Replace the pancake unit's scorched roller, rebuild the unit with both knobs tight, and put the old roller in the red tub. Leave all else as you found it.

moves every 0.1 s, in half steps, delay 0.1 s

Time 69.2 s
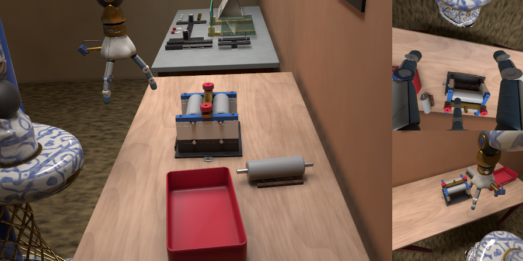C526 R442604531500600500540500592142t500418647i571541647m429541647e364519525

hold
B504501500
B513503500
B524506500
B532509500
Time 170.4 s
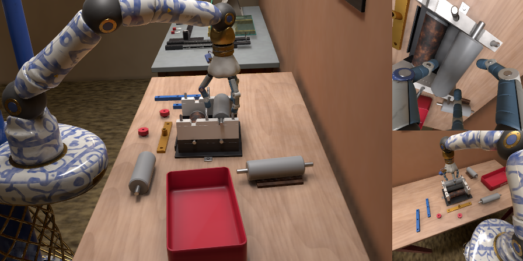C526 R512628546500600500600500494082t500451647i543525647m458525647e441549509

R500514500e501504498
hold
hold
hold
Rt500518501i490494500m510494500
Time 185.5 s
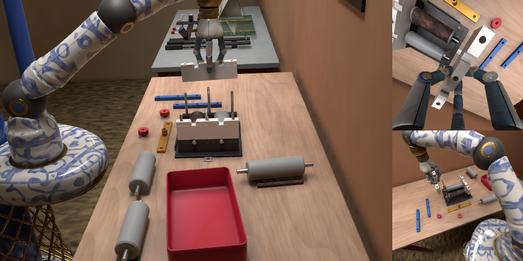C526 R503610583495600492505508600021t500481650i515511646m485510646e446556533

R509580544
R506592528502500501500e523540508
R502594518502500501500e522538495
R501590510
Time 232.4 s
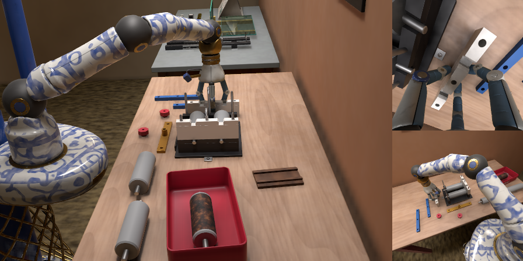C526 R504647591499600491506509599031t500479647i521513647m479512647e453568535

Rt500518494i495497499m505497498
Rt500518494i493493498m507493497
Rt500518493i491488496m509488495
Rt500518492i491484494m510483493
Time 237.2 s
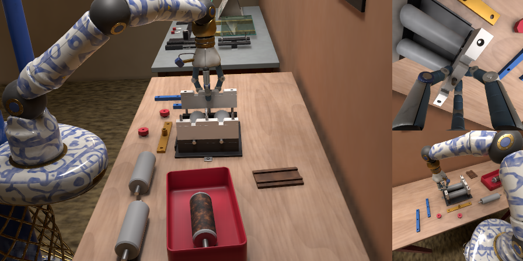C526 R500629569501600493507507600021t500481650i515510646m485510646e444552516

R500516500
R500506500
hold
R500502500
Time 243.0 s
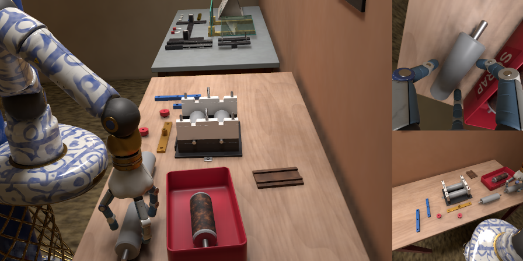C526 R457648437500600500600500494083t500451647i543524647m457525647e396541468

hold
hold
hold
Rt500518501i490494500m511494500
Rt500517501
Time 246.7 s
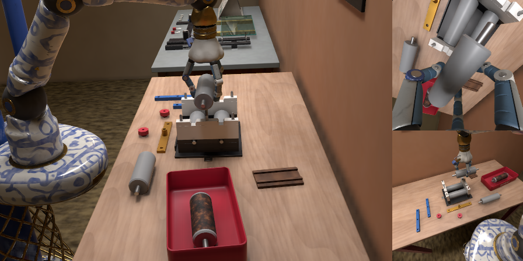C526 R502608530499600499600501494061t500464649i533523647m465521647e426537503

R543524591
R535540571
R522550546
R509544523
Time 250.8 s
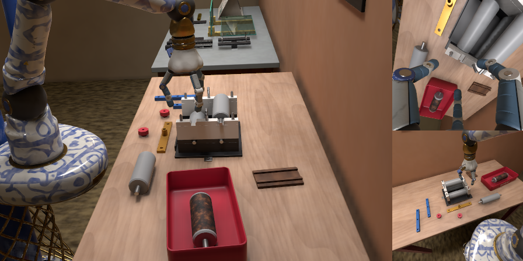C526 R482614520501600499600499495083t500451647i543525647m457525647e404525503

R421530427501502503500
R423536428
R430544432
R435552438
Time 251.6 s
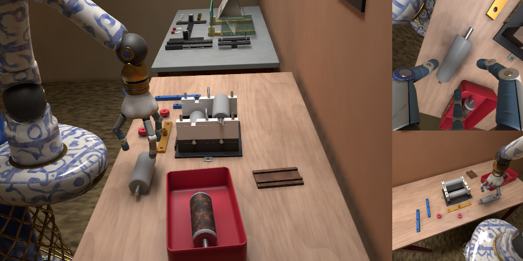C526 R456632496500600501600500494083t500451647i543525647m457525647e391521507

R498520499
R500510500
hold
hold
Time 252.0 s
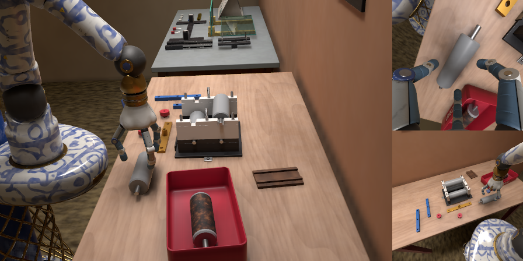C526 R455637495500600500600500494083t500451647i543525647m457525647e393522504

hold
R503510499
R506522499
R506542499e525516462
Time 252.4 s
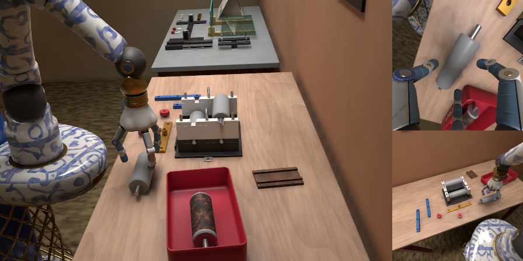C526 R456640495500600500600500494083t500451647i543525647m457525647e395523502

R503552499e530520458
R500548500e528518468
R499532502e521512483
R499516502e510506492
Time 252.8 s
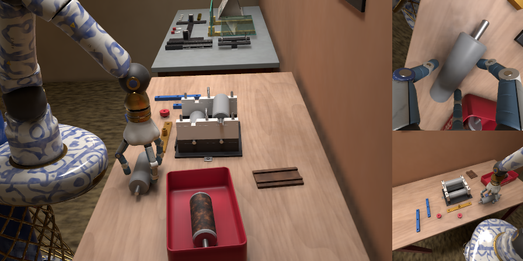C526 R456649495500600500600500494083t500451647i543525647m457525647e400527495

R500504500e504502498
hold
hold
Rt500511500i491495500m509495500
Rt500517501i490494500m511494500
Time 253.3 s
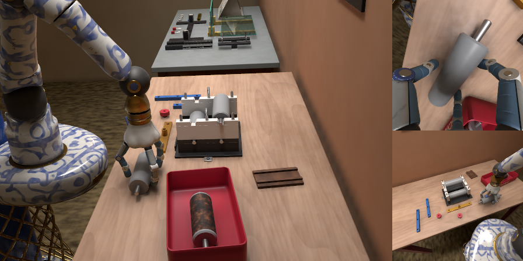C526 R456650495500600500600500494082t500451647i543525647m457525647e401527494

Rt500517500
Rt500517499i493496500m506496500
Rt500519497i490492499m509492499
Ri487488497m512487497
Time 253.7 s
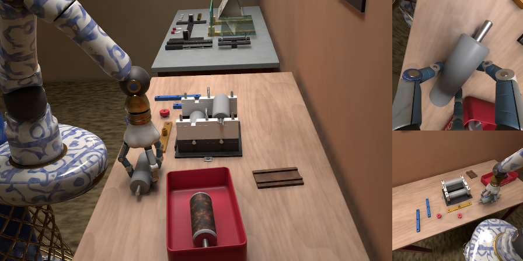C526 R456649495500600500600500494066t500464649i536524647m464524647e401527494

Ri488485497m512484497
Ri489482496m510481496
Ri490480496m510480496
hold
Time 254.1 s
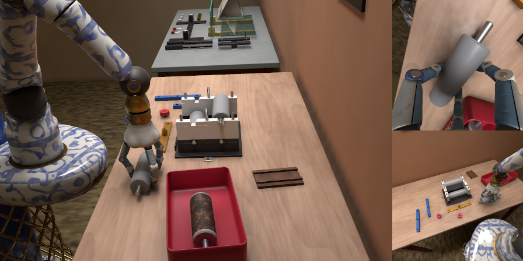C526 R456649495500600500600500494064t500463649i535522647m464521647e401527494

hold
R500488500
R500474500
R500448500
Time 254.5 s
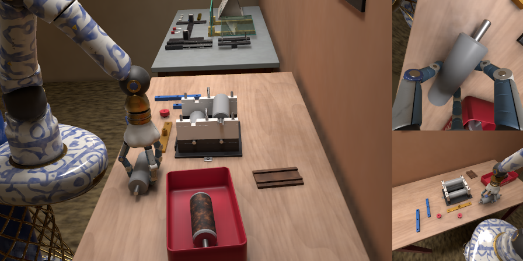C526 R456648495500600500600500494064t500460650i535519647m464519647e399526496

R502424504
R507404514
R517398525
R527406542
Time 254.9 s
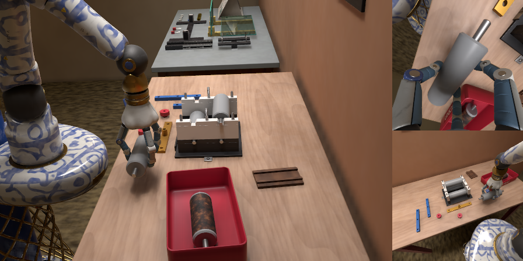C526 R457631497500600500600500494064t500460650i535519647m464519647e390521509

R540422560
R550444576
R558464586
R562474591500500500500
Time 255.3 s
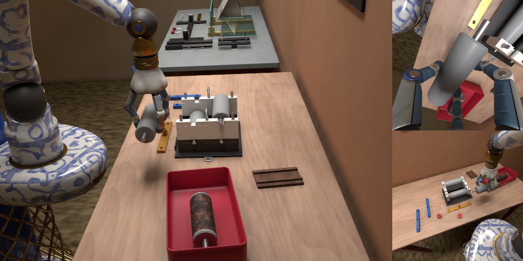C526 R466617510500600500600500494064t500460650i535519647m464519647e393521510

R562478591
R561482593e572526471
R560486590
R559496589
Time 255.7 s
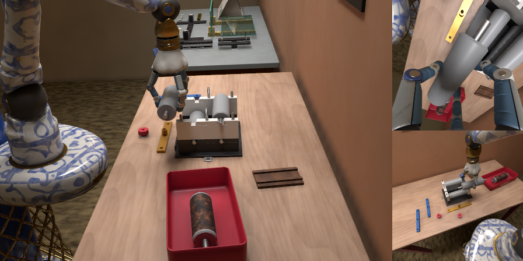C526 R479613529499600499600501494064t500460650i535519647m464519647e408526505

R555506587
R546520568
R533530548
R518532527
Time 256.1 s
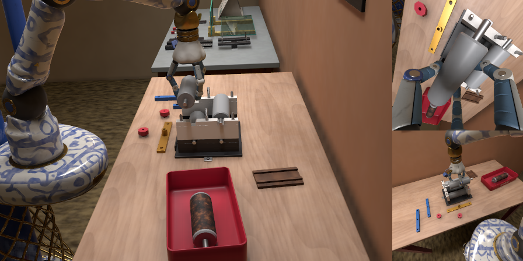C526 R490615545499600499600501494064t500460650i535519647m464519647e422533507

R508526513
R502516501
R500508500
hold
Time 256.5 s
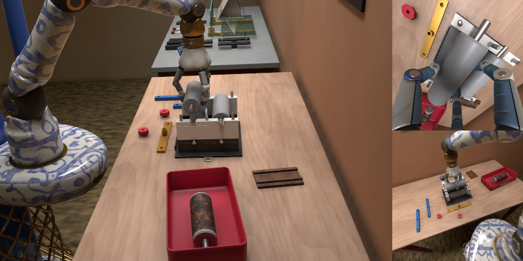C526 R491620548500600499600500494064t500460650i535519647m464519647e425535508

hold
hold
hold
R501508498
R502520497
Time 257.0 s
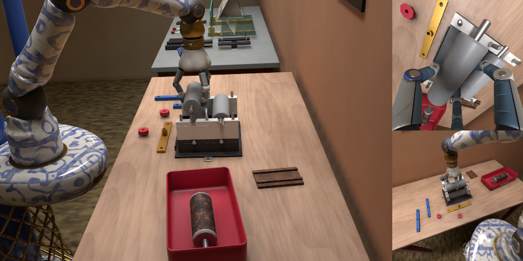C526 R491621548500600500600500494064t500460650i535519647m464519647e425535507

R502534497
R501542498
R500536500
R500526500e512510493
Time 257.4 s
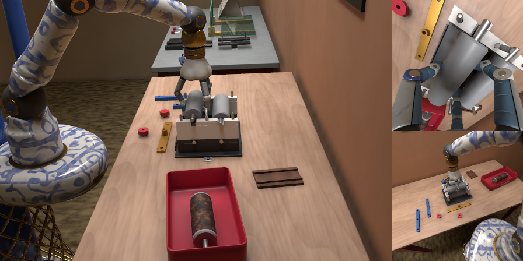C526 R492629548500600499600500494064t500460650i535519647m464519647e427537507

R500516500
R501508498
hold
R500502500
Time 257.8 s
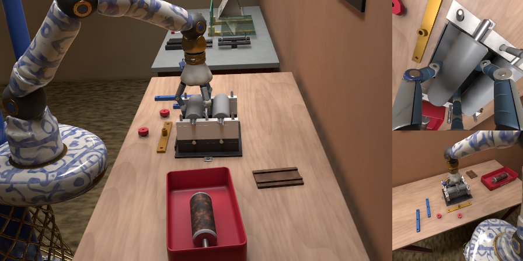C526 R492631547500600500600500494067t500459650i536521648m464520648e429538506

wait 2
Rt500510499i499500500m502500500
Rt500499500i500500501m501500500
R500500500i501500500m499500500
Rt500498500i501499500m498499500
Rt500498500i502500500m498500500
R500498500t500498500i503501500m497501500
R500488500t500492497i508504499m493504499
R500472500i508505499m492505499
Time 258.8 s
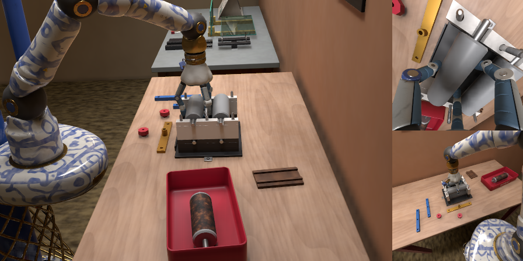C526 R492630547500600500600500494074t500454649i539522648m460521647e428538506

R500446500t500497497i505504499m495504499
R498424503500502500500t500501499i500501500m500501500
R495422516500510500500t500502500i497499500m502499500
R491432532500518500500t500502500m503499500
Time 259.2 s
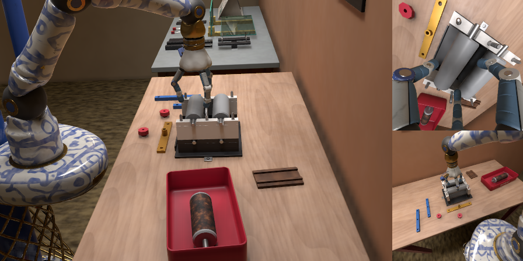C526 R492616549500600500600500491082t500451647i543525647m457524647e424534508

R484458561500532500500
R478482588500548500500
R475504603500556500500e516506549
R474518609502558501500
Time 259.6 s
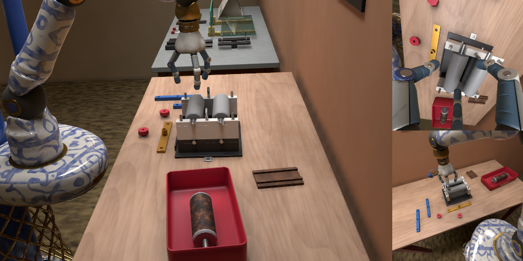C526 R488611565500600499592499461079t500453647i541524647m458524647e424533517

R473528607503558499500
R472530608501558498500
R472528608501560498500
R473530607503560499500
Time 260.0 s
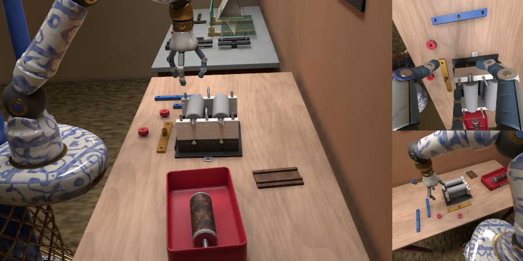C526 R482617588500600499568499426079t500453647i541524647m458524647e428536530

R474532605503558499500
R474534605503556499500
R475538601501554498500
R475544596501554498500
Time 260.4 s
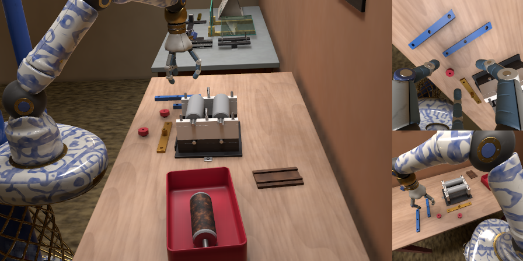C526 R476625610500600499533499405079t500453647i541524647m458524647e431543546

R477552593503552499500
R480560585503546499500e510548564
R483562566501536498500e512546551
R488560544501524498500e508538539
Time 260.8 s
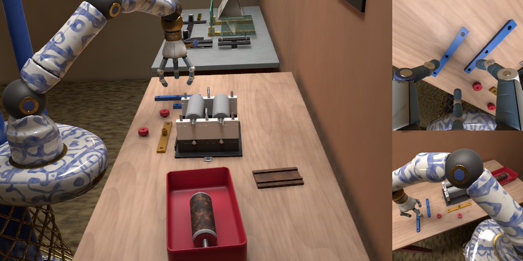C526 R472637627500600499500499400079t500453647i541524647m458524647e433553560

R493548524503514499500e505524522
R498534511
R501520503500502500500
R500508500
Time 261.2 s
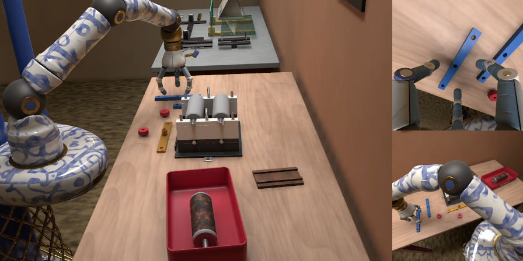C526 R471645631500600500493500400079t500453647i541524647m458524647e434557563

hold
R499500497
hold
R500500500
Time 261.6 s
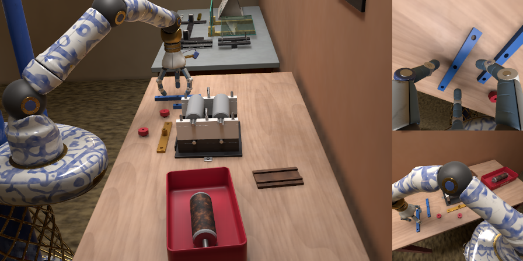C526 R471645631500600500493500400079t500453647i541524647m458524647e434557563

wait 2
R501512503t500503500i498499500m502499500
R501524506t500508500i493496500m507496500
R502530504t500512500i490494500m510494500
R500528500t500512500i489494500m510494500
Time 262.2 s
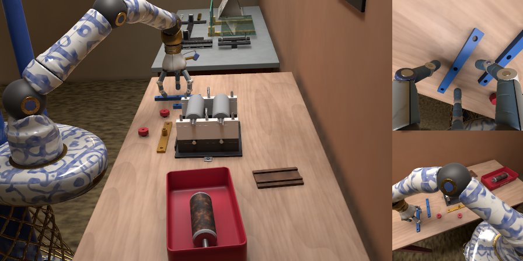C526 R471649631500600499493499400070t500458647i537522647m462522647e434559565

R498518499t500502500i498499500m502499500
R500506500t500508498i489494497m511494497
Rt500503500i497498500m502499500
Rt500501500i499499500m502499500
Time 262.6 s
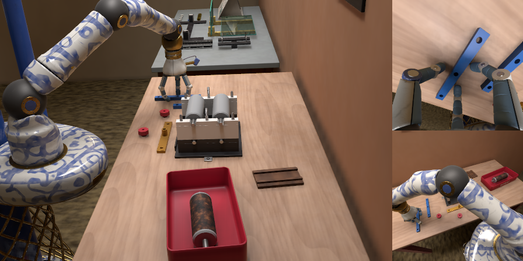C526 R472652631500600500493500400048t500468646i527516646m472516646e435560565

Rt500507501i492495501m507496502
Rt500511502m508495501
Rt500515499m509495500
Rt500517496
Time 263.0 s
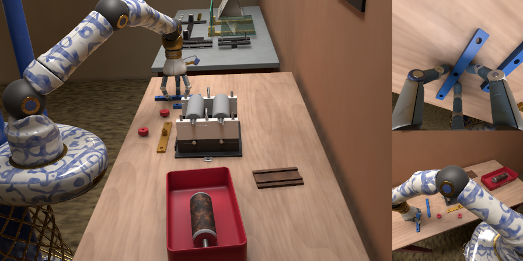C526 R472652631500600500493500400032t500477648i521512647m478513647e435560565

Rt500519493i497498499
Rt500518494i496496498m505495498
Rt500517494i494492497m506491497
Rt500517494i493487496m507486495
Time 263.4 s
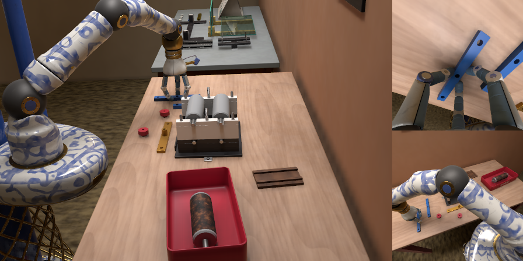C526 R472652631500600500493500400027t500486647i520516648m480516648e435560565

Rt500519492i492483494m509481493
Rt500519492i492481494m509480493
hold
hold
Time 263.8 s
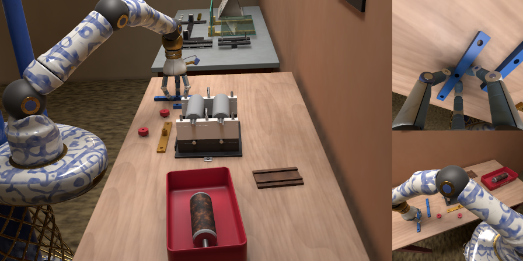C526 R472651631500600500493500400026t500484649i519513647m481513647e435560565

hold
R500490500
R500474500
R501446496
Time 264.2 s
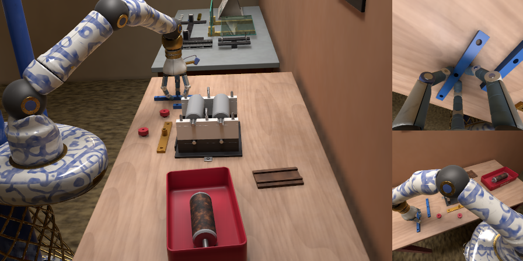C526 R472650631500600500493500400025t500483650i519512647m481512647e434559564

R502420487
R506404468
R512402453
R517412434e490450443
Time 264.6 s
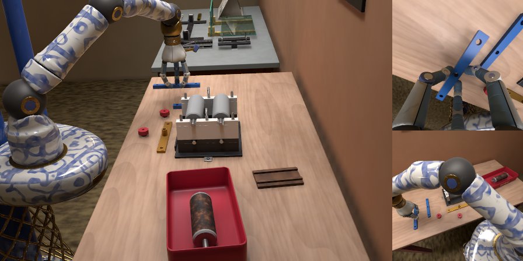C526 R473634627500600500493500400025t500483650i519512647m481512647e431550558

R519424419
R524438406
R524450401
R526460395
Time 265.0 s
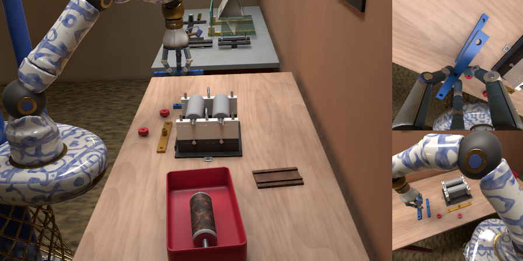C526 R477619610500600500494500400022t500482650i517511647m484511646e427540544

R526468391
R528476389
R526482391
R528484389
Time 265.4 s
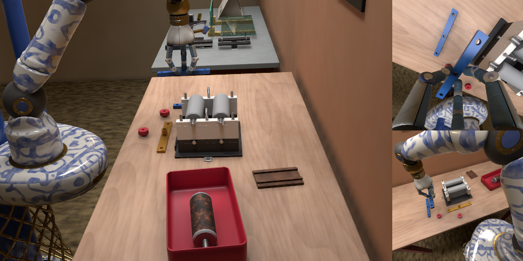C526 R482612587500600500493500400022t500482650i517511647m484511646e422533532

R528488389
R526490391e486488452
R526492391
R528492389
